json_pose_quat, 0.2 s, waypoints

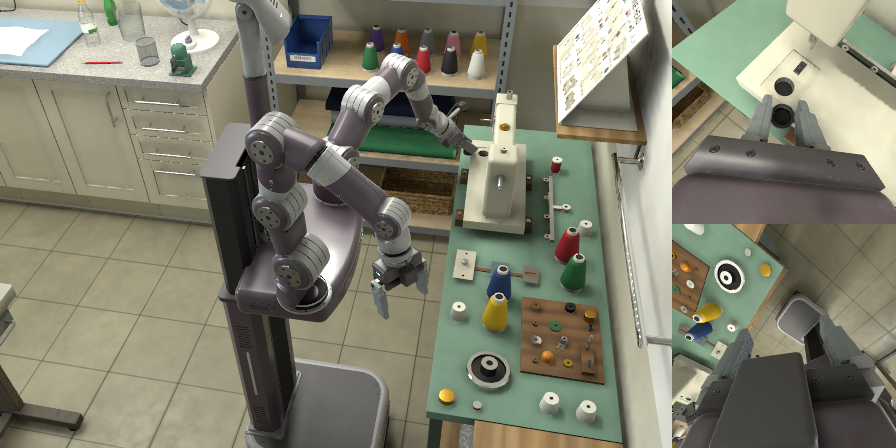R 298 -247 332, 13 -3 -99, -70 -71 -7, 94. L 404 655 103, 62 36 -70, 49 -87 -1, 33. Base. Camera 399 -1201 1418, -18 72 -67, 98 20 -4
{"right": {"position": [0.298, -0.247, 0.332], "rotation": [0.010, -0.923, 0.378, -0.068], "gripper": 0.094}, "left": {"position": [0.404, 0.655, 0.103], "rotation": [0.102, -0.891, -0.233, -0.376], "gripper": 0.033}, "base": [0.000, 0.000, 0.000]}

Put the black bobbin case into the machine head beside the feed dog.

{"right": {"rotation": [0.011, -0.923, 0.378, -0.067]}, "left": {"position": [0.407, 0.657, 0.102], "gripper": 0.000}}
